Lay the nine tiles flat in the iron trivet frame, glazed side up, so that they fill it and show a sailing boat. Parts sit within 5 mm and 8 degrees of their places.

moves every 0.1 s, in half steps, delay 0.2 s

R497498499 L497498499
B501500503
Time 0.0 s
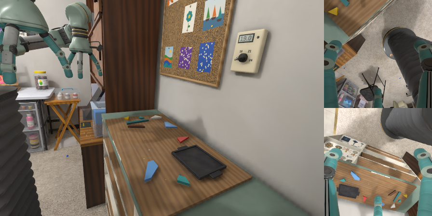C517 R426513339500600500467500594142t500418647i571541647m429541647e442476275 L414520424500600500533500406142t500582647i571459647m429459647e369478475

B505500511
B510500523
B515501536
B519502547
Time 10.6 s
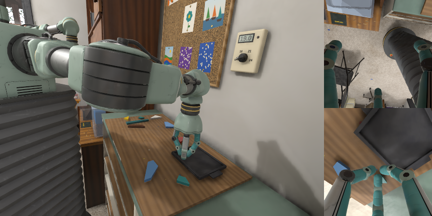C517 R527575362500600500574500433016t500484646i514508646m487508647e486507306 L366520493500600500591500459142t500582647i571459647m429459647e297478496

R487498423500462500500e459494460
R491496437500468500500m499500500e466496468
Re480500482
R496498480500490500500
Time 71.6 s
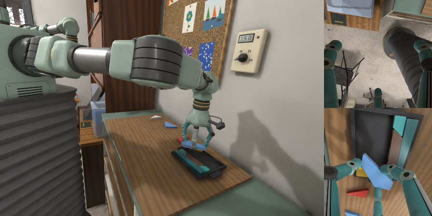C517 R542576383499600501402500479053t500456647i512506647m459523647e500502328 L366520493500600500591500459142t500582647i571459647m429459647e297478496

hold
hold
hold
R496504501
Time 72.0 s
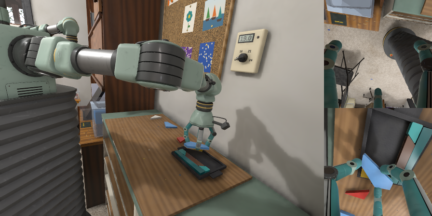C517 R544577384500600500404500471053t500456647i512506647m459523647e501503330 L366520492500600500591500459142t500582647i571459647m429459647e297478496

R496512501
R496520501
R497522499
R497520499
R497518499
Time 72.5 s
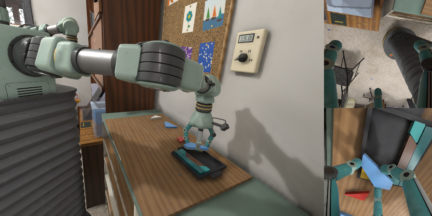C517 R544579385500600500404500472053t500456647i512506647m459523647e501503330 L366520493500600500591500459142t500582647i571459647m429459647e297478496

hold
R496506501499498498500
hold
hold
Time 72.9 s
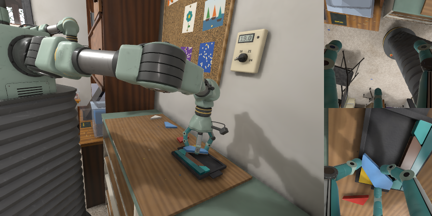C517 R544583385500600500404500472053t500456647i512506647m459523647e502504331 L366520493500600500591500459142t500582647i571459647m429459647e297478496

Rt500501500i499501499m500501500
hold
Rm500502501
Rt500502500i497500499m501501501
Rt500494500i503503500m497504501
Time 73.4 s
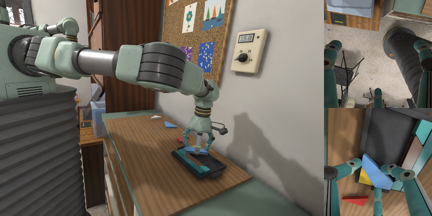C517 R544583385500600500404500471055t500456647i513507647m459523646e502504331 L366520493500600500591500459142t500582647i571459647m429459647e297478496

R497498499500500500500t500490500m493505500
Rt500489500
Rt500496500i503501500m493503499
Rt500502500i501500500m498500500
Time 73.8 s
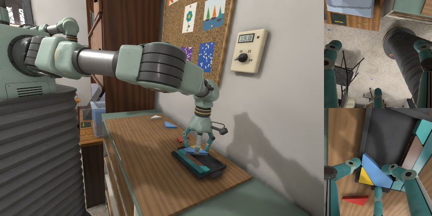C517 R544583385500600500404500471061t500452647i514509647m458525647e502504331 L366520493500600500591500459142t500582647i571459647m429459647e297478496

Rt500504500m501498500
Rt500504500i500499500m503498500
hold
hold
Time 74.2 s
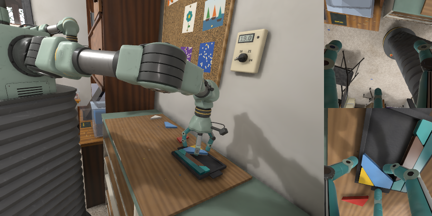C517 R544583385500600500404500471068t500449647i517510647m452528647e502504331 L366520493500600500591500459142t500582647i571459647m429459647e297478496

hold
R497486499
R496474501500502500500
R492462512500508500500
R485456527501518502500
R476456554500536500500
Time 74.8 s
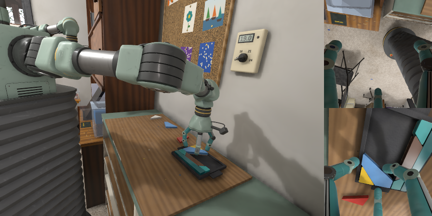C517 R544582385500600500404500471064t500451647i517510647m454526647e502504331 L366520493500600500591500459142t500582647i571459647m429459647e297478496

R468462583500552500500
R457472611500570500500
R451482628500582500500
R445488640500588500500
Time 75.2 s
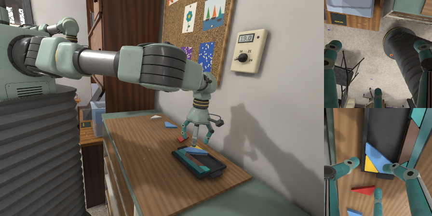C517 R542576391500600500401500485064t500451647i517510647m454526647e503504334 L366520492500600500591500459142t500582647i571459647m429459647e297478496

R445494644500592500500
R443494645500594500500
R443496645500594500500
R442496647500594500500e507526635
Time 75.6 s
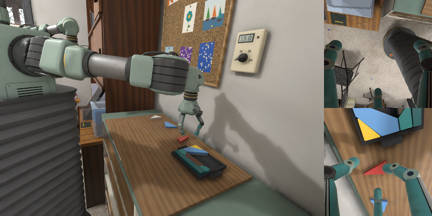C517 R533574415500600500406500535064t500451647i517509647m454526647e508510351 L366520493500600500591500459142t500582647i571459647m429459647e297478496

R443496645500592500500
R445496635502588499500
R453498621502578499500
R461498597502564499500
